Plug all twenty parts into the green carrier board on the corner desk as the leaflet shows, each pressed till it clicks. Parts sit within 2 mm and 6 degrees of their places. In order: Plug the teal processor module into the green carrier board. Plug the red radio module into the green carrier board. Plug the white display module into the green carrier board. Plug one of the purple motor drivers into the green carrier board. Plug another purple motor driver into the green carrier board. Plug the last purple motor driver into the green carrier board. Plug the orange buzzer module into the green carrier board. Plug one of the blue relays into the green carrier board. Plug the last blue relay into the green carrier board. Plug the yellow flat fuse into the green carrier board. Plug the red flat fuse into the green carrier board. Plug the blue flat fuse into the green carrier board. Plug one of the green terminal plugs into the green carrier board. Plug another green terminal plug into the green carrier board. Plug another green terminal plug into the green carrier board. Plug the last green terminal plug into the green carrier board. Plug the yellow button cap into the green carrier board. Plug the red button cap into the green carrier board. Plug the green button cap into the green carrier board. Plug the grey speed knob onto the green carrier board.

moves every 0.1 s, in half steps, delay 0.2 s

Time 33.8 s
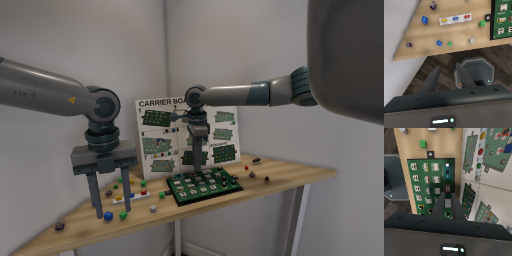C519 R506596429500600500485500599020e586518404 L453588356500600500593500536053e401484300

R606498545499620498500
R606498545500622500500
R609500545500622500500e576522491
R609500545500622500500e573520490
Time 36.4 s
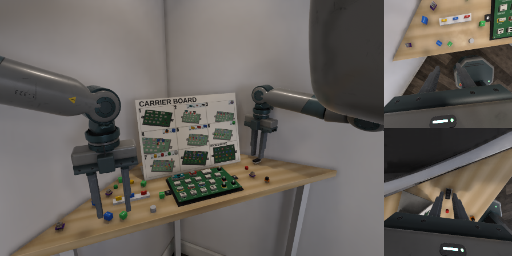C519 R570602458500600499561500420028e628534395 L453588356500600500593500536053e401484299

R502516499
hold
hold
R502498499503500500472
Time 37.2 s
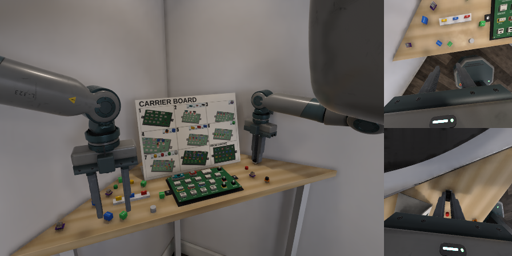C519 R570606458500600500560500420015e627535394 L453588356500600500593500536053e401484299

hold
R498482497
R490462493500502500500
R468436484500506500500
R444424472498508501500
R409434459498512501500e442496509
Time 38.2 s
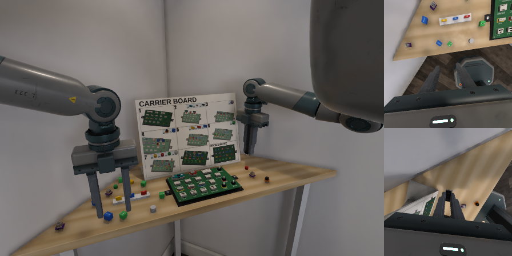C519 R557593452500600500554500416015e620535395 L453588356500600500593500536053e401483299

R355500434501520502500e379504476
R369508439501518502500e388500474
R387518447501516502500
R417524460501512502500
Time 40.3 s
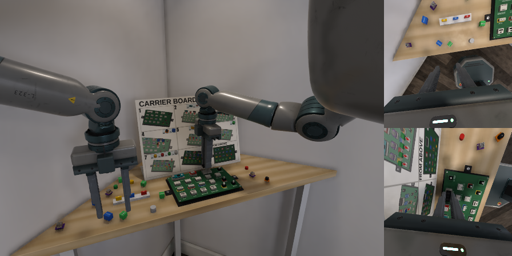C519 R514599432500600500536500407015e586537386 L453588356500600500593500536053e401483300

R510510500
hold
R506510498
R502510496
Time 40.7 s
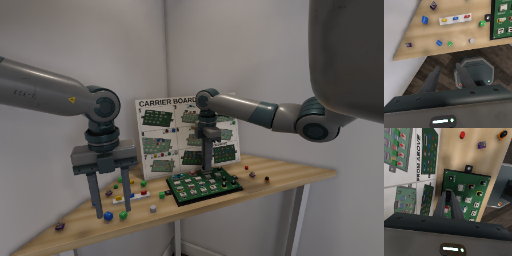C519 R514601432500600500536500407015e586538386 L453588356500600500593500536053e401483300

R496512495
R498514494
R504516495
hold
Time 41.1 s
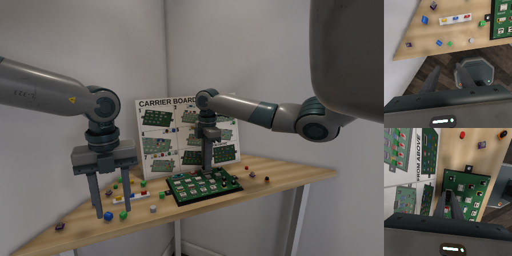C519 R514601432500600500536500407015e585537386 L453588356500600500593500536053e401484300

hold
hold
hold
R505516496
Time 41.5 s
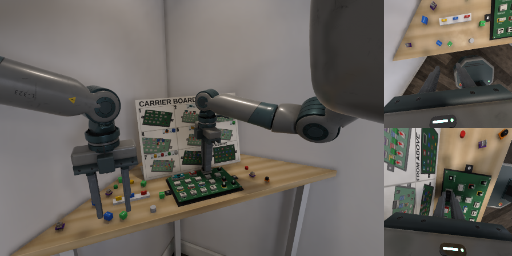C519 R514601432500600501536501407015e585538385 L453588356500600500593500536053e401484300

R508518497
R508520497
R508518497
hold
hold
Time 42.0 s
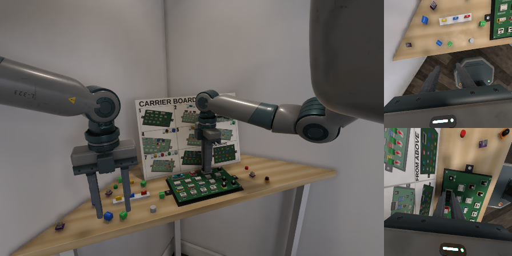C519 R514602432500600500536500407015e586538385 L453588356500600500593500536053e401484300

R506508498
R504500499499500498510
R504498499499500498507
R503490500 L501496502500498500490
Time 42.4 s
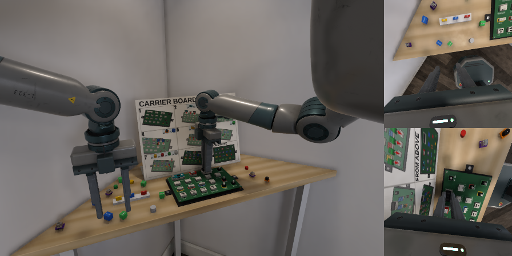C519 R514602432499600500536501407015e585538385 L453588356500600500593500536053e401484300

R506474498502498499500 L498496507500494500500
R515456496503492500500 L490498520501488502485
R534434489500480500500e538496521 L478502547501476502500
R558422484500466500509e565498526 L467506575503466500491
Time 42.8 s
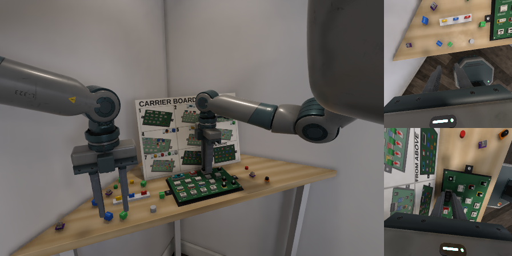C519 R514601432500600500536500407022e586538385 L452588357500600500593500537043e401483300

R589432475500448500500 L451516605504454502500
R616454468498434501516 L443526623504446502500
R636478461497424500500e652494526 L435534634504442505500
R643490457497420500500e674466542 L434536635504440505500
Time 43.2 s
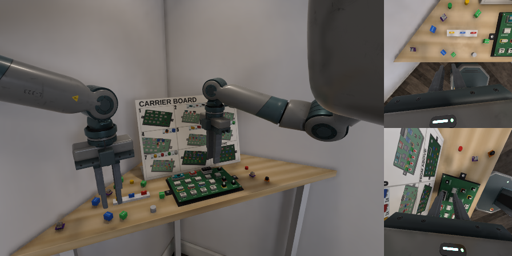C519 R522590430500600501551501414031e596538389 L447589367500600501585500552024e402485305

R649496455499418498500e679452538 L439538626504444505500
R651500454496418498500e671454521 L446536608505450504500
R649500452496418498500e663458500 L462530579505462504500
R649500452496420498500e657456489 L473522550504474505500
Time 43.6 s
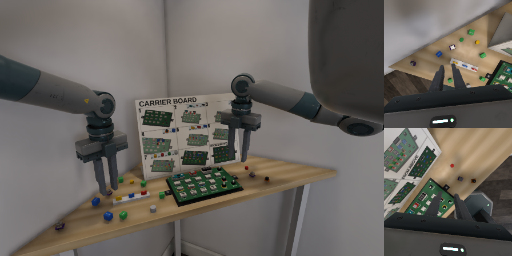C519 R545587424500600502583501445040e623535394 L436595390498600501563501578024e409490318

R648498454497420500500 L488512527
R645498456497420500500
R633500460497424500500
R614500465497434500500 L500498500
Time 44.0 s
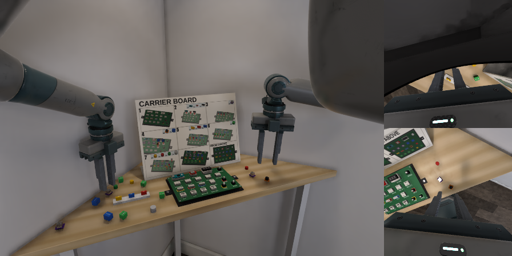C519 R569587417500600501599500489040e651528393 L430600401496600502548500588024e414493326

R582500473497450500500
R554500482499466498500
R527498490
R514498495
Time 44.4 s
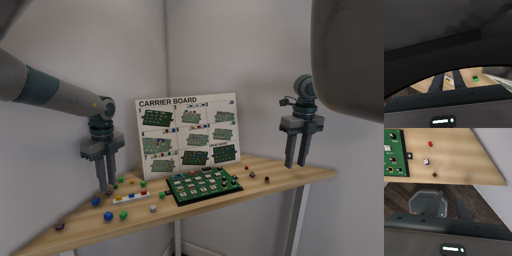C519 R589587411499600500596500528040e672519388 L430600401495600502548500588024e414494326

hold
L500498497
hold
hold
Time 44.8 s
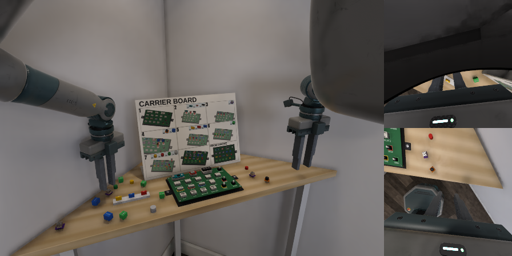C519 R593587410500600500593500536040e675516387 L430600401495600502548500588024e414494326

hold
R499498498
R498498497
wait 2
R499500498
hold
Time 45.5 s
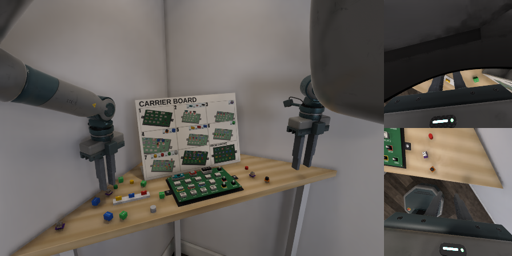C519 R593587410500600500593500536040e675517387 L430600401495600502548500588024e414494326

hold
R502498499
hold
L502500499502498499500
L502508499
L500518500500496500500
L499526498500496500500
L500526500500496500500
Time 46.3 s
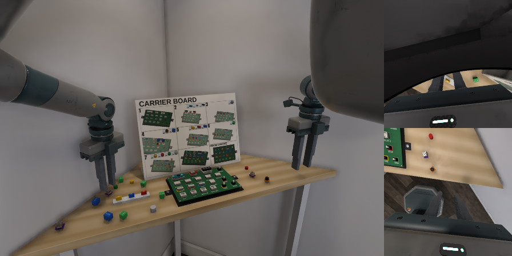C519 R593588410500600500593500536040e674517387 L430601401495600503547500588024e414494326

L502520499
hold
L500502497
hold
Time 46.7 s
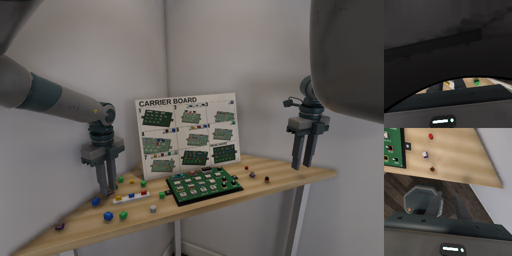C519 R593588410500600500593500536040e674517387 L430605402496600502545500589024e416497327

L500498497500500500476
hold
hold
hold
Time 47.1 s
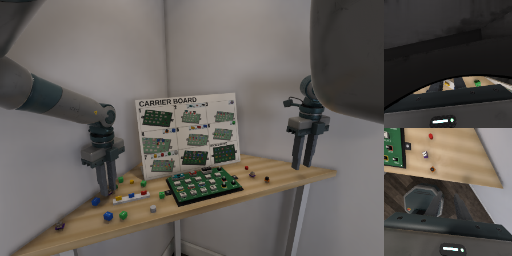C519 R593588410500600500593500536040e674517387 L430605402495600503545500589013e416497327

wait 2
L504482499500502500500
L513462500500504500500
L535436504500512500500
L560424507500522500500
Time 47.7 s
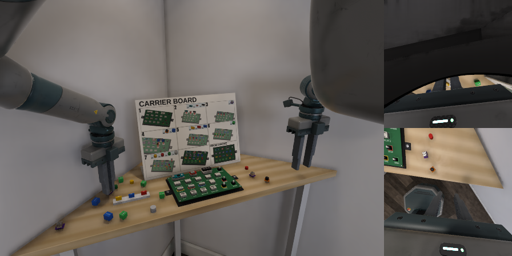C519 R593588410500600500593500536040e674517387 L430604402496600502546500589011e416497327

L594434515500536500500e508468534
L619456518500546500500
L641480524500552500500
L649492525498552501500
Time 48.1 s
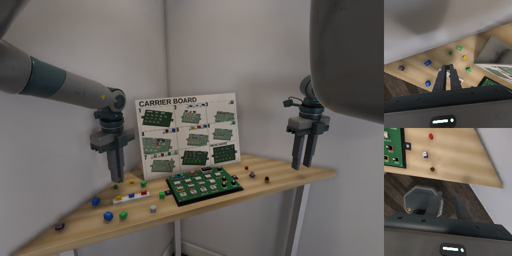C519 R593587410500600500593500536040e674517387 L441593404496600504558499582011e414491328

L654496524499552498500
L652498523499552498500
L637508519500550500500
L618520517500544500500
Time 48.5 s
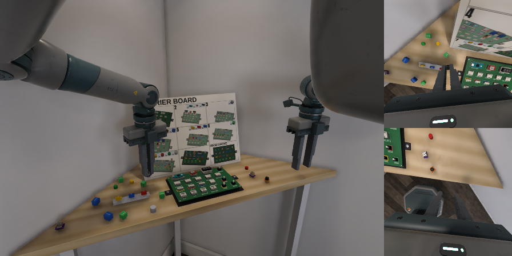C519 R593588410500600500593500536040e674517387 L466592408497600504579500561011e422491339

L587526512502534499500
L559526508502522499500
L530516503502512499500
L512508499
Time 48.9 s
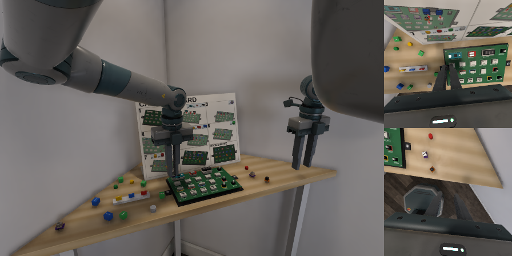C519 R593588410500600500593500536040e674517387 L485595411498600504592500539011e432495349

hold
hold
hold
hold
hold
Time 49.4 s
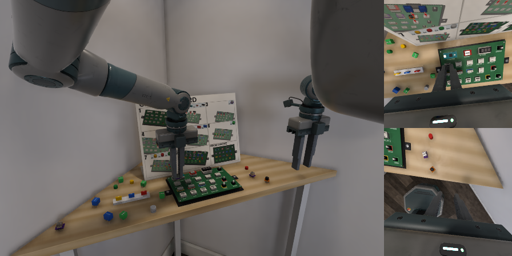C519 R593588410500600500593500536040e674517387 L487597412498600505593500536011e435496351

hold
L498498497
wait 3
L500506497
L500514497
L500520497
L499518496
L494514495
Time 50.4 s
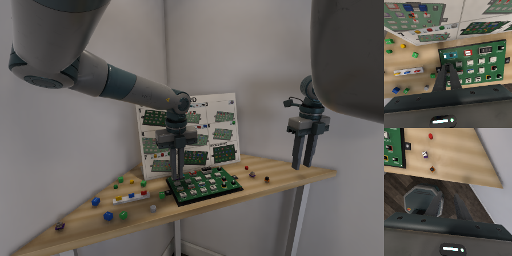C519 R593588410500600500593500536040e674517387 L487598412498600505593500536011e435497351

L492508493
L494508492
L498506494
L504504495
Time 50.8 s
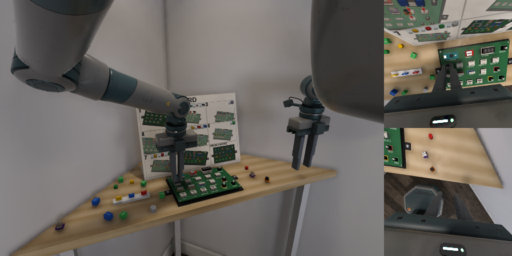C519 R593588410500600500593500536040e674517387 L487601412499600505593499536011e436498350

L508504497
L506506495
L504508495
hold
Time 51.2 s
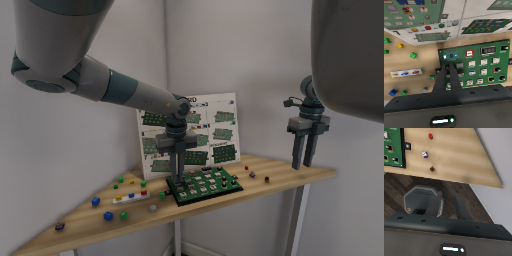C519 R593588410500600500593500536040e674517387 L487601412498600506593500536011e436499351

hold
L500512493
L500514493
L500516493
L500518493
hold
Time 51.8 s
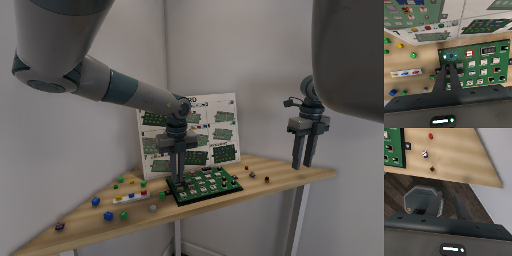C519 R593588410500600500593500536040e674517387 L487601412498600506593500536011e436499351

hold
L501508494
L499498496497500500510
L500498497497500500507
L500496497
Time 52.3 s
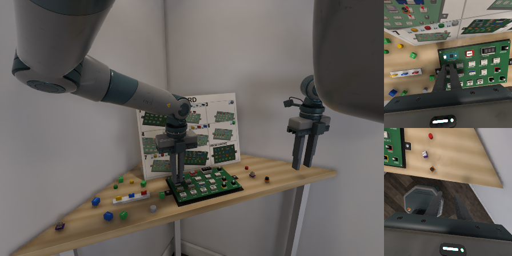C519 R593588410500600500593500536040e674517387 L487601412498600506593500536011e436499351

hold
L500492497
L498480497
L495468496503498500500
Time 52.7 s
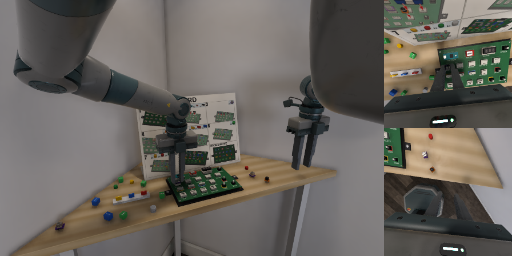C519 R593588410500600500593500536040e674517387 L487601412498600504593500536018e436499351

L483464488503490500500
L466470478504480502500
L440482460504464502500
L415490447505450504506
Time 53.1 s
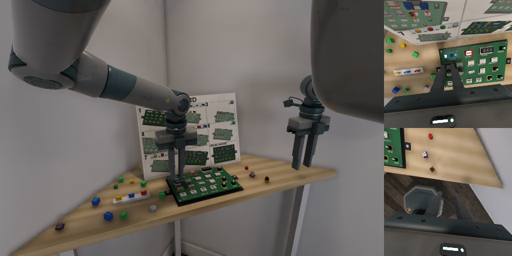C519 R593588410500600500593500536040e674517387 L486597411498600505593500538018e434497350

L394496432508440504500
L381498425509434506500
L373500421508430507500
L370498420506430508500e439492409
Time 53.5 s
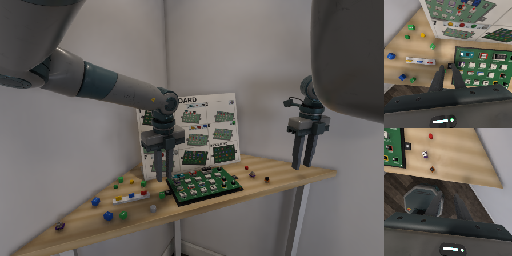C519 R593588410500600500593500536040e675517387 L474595404494600507580500560024e425495341

L370500417504430509500e445490411
L371498419504430509500e451486415
L371498419503430510500
L370498420503430510500
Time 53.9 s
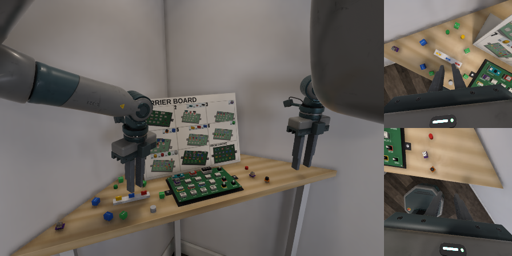C519 R593587410500600500593500536040e675517387 L452595390487599508550500587024e413494324

L371500419501430512500
L373500421501430512500
L387506430500434510500
L403512438500442510500
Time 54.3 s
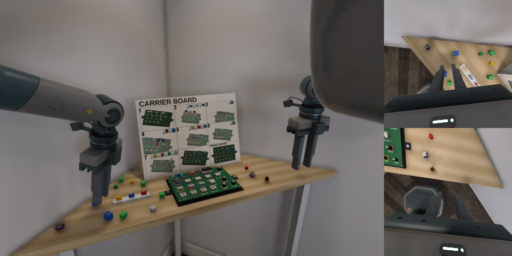C519 R593588410500600500593500536040e674517387 L431595377479598502511500599024e406492309

L431520455499458508500
L452522469498472507500
L475516484498484504500
hold
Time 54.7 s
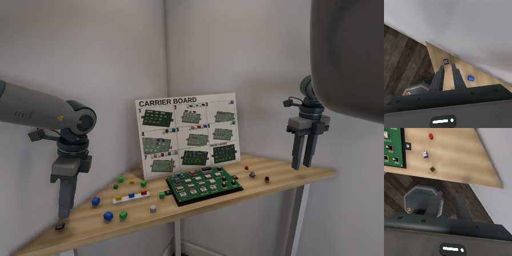C519 R593587410500600500593500536040e674517387 L413597366475597494476500597024e403491300

hold
hold
hold
hold
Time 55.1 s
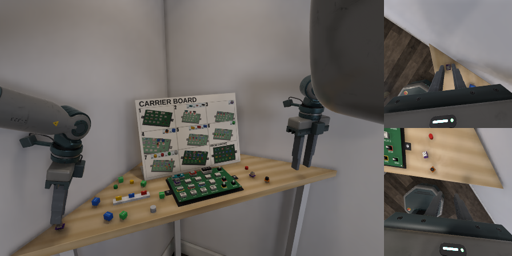C519 R593587410500600500593500536040e674517387 L410599364474596491469500595024e404492300

hold
L504498499
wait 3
L502500499
L502504499
